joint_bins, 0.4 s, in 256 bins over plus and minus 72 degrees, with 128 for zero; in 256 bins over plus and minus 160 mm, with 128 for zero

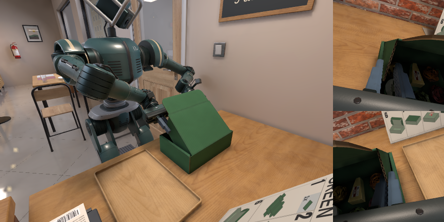R joints 86 7 -121 121 21 -110 133, 429 -33 924, 90 -14 -42, -18 -98 -5, 2. L joints 21 65 -52 136 -7 -54 75, 453 205 933, 89 -19 -41, -19 -98 4, 20. Torso joints 396. Base. Camera 797 -419 1235, -64 65 -40, 72 69 -2

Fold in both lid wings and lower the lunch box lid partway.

128 128 128 128 128 128 128 0 133 165 134 124 170 166 116 0 128 128 128 128
